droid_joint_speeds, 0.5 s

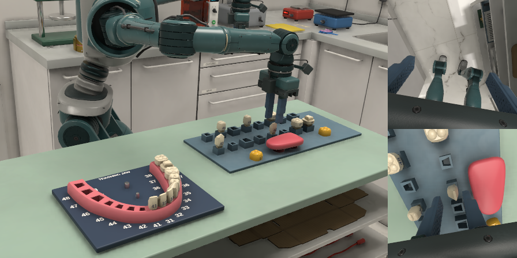R joints 105 62 -108 89 -83 85 -5, 486 -385 78, -1 0 -100, 50 -87 0, 31. L joints 98 32 -84 98 -82 99 -113, 454 112 159, 0 0 -100, 0 -100 0, 110. Torso joints 361. Base. Camera 156 -1611 560, 8 92 -39, 100 -7 5

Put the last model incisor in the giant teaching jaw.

[-0.06, -0.01, -0.01, -0.01, -0.02, -0.06, -0.02, 0.72, 0.00, 0.00, 0.00, 0.00, 0.00, 0.00, 0.00, 0.00, 0.000, 0.000, 0.000, 0.000]
